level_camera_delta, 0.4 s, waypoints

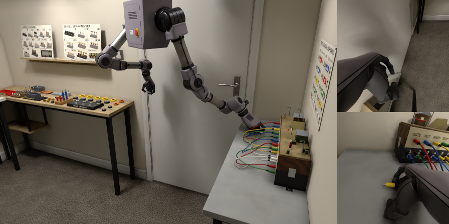R 526 649 1348, 31 91 27, 58 5 -81, 29, tips 16 16 108, 24 77 109, 5 43 74, -11 40 66, -27 38 59. L -180 509 1750, -43 88 -21, -77 -48 -41, 11, tips 15 -28 108, 22 -64 110, 5 -44 74, -11 -40 66, -27 -38 59. Base. Camera 646, -1 35 94, 100 3 0

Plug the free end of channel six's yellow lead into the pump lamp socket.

R493502492500500500501t500499500i500500500m500500500r500500500l500500500 L499500500500500500501t499500500i500500500m500500499r500499499l500500500 B500500500
